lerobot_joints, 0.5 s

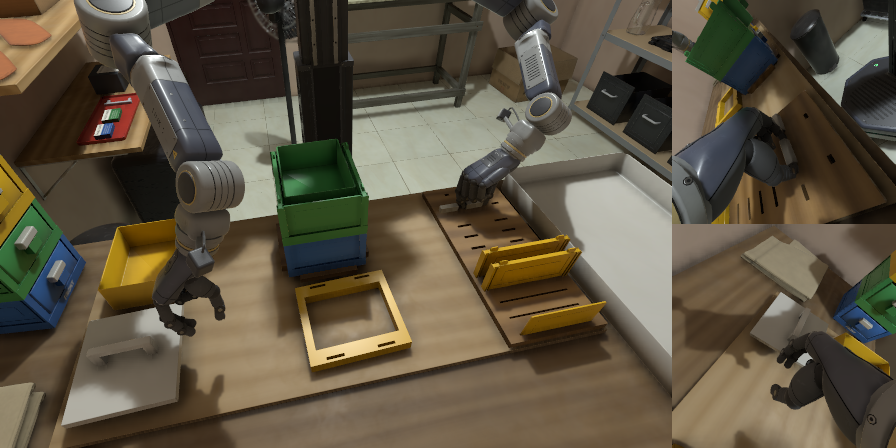R joints 30 80 -114 51 68 -67 122, 629 -326 105, 15 21 -97, 8 -98 -20, 34, tips 15 22 124, 24 71 126, 6 71 126, -10 40 66, -21 39 59. L joints 78 58 -110 81 100 -59 -96, 394 267 42, 10 0 -99, -1 100 -1, 25, tips 15 -18 125, 15 -72 125, 7 -44 72, -10 -40 64, -21 -40 58. Torso joints 703. Base. Camera 980 -164 627, -70 12 -70, 19 98 -2
{"right_j1.pos": 30.4, "right_j2.pos": 79.6, "right_j3.pos": -114.4, "right_j4.pos": 50.7, "right_j5.pos": 68.2, "right_j6.pos": -66.8, "right_j7.pos": 122.3, "right_grip.pos": 35, "right_thumb_x.pos": 14.8, "right_thumb_y.pos": 22.2, "right_thumb_z.pos": 124.0, "right_index_x.pos": 24.1, "right_index_y.pos": 71.1, "right_index_z.pos": 125.7, "right_middle_x.pos": 6.4, "right_middle_y.pos": 71.2, "right_middle_z.pos": 125.8, "right_ring_x.pos": -9.7, "right_ring_y.pos": 40.0, "right_ring_z.pos": 65.6, "right_little_x.pos": -21.4, "right_little_y.pos": 39.0, "right_little_z.pos": 59.4, "left_j1.pos": 78.4, "left_j2.pos": 58.1, "left_j3.pos": -109.8, "left_j4.pos": 80.8, "left_j5.pos": 100.3, "left_j6.pos": -59.2, "left_j7.pos": -95.9, "left_grip.pos": 26, "left_thumb_x.pos": 14.6, "left_thumb_y.pos": -18.2, "left_thumb_z.pos": 124.6, "left_index_x.pos": 14.9, "left_index_y.pos": -72.0, "left_index_z.pos": 125.0, "left_middle_x.pos": 6.6, "left_middle_y.pos": -43.9, "left_middle_z.pos": 72.2, "left_ring_x.pos": -9.7, "left_ring_y.pos": -40.0, "left_ring_z.pos": 64.2, "left_little_x.pos": -21.3, "left_little_y.pos": -39.6, "left_little_z.pos": 57.5, "t1.pos": 703.5, "forward.pos": 0.0, "left.pos": 0.0, "turn_left.pos": 0.0}

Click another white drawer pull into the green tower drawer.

{"right_j1.pos": 30.4, "right_j2.pos": 79.7, "right_j3.pos": -114.4, "right_j4.pos": 50.9, "right_j5.pos": 68.2, "right_j6.pos": -66.9, "right_j7.pos": 122.3, "right_grip.pos": 36, "right_thumb_x.pos": 14.7, "right_thumb_y.pos": 22.2, "right_thumb_z.pos": 123.9, "right_index_x.pos": 24.1, "right_index_y.pos": 70.8, "right_index_z.pos": 125.7, "right_middle_x.pos": 6.2, "right_middle_y.pos": 70.9, "right_middle_z.pos": 125.7, "right_ring_x.pos": -9.7, "right_ring_y.pos": 40.0, "right_ring_z.pos": 65.6, "right_little_x.pos": -21.7, "right_little_y.pos": 39.3, "right_little_z.pos": 58.9, "left_j1.pos": 79.1, "left_j2.pos": 61.2, "left_j3.pos": -109.2, "left_j4.pos": 84.5, "left_j5.pos": 101.6, "left_j6.pos": -60.0, "left_j7.pos": -93.3, "left_grip.pos": 9, "left_thumb_x.pos": 16.6, "left_thumb_y.pos": -42.2, "left_thumb_z.pos": 118.6, "left_index_x.pos": 17.9, "left_index_y.pos": -51.0, "left_index_z.pos": 119.0, "left_middle_x.pos": 6.6, "left_middle_y.pos": -43.9, "left_middle_z.pos": 66.5, "left_ring_x.pos": -9.6, "left_ring_y.pos": -40.0, "left_ring_z.pos": 58.6, "left_little_x.pos": -21.2, "left_little_y.pos": -40.9, "left_little_z.pos": 53.5, "t1.pos": 703.4, "forward.pos": 0.0, "left.pos": 0.1, "turn_left.pos": 0.0}
